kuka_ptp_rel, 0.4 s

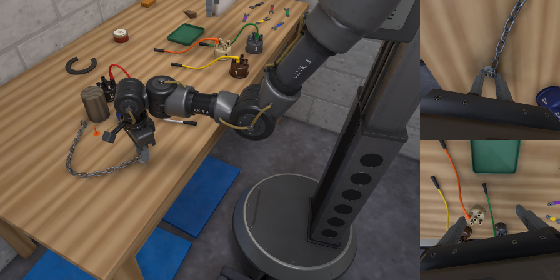R joints 84 51 -110 95 -66 -6 134, 491 -399 168, 0 0 -100, 0 -100 0, 110. L joints 20 0 -4 74 24 -94 30, 534 268 22, 1 0 -100, 76 -65 0, 25. Torso joints 901. Base. Camera 193 811 725, 17 -67 -73, -97 -25 0

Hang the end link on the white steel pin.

R: PTP_REL {A1 0.01, A2 0.34, A3 0.01, A4 0.33, A5 0.09, A6 -0.11, A7 -0.04}
L: PTP_REL {A1 -0.32, A2 0.02, A3 -0.15, A4 0.61, A5 0.04, A6 -0.09, A7 -0.01}
L: GRIP(7.4)
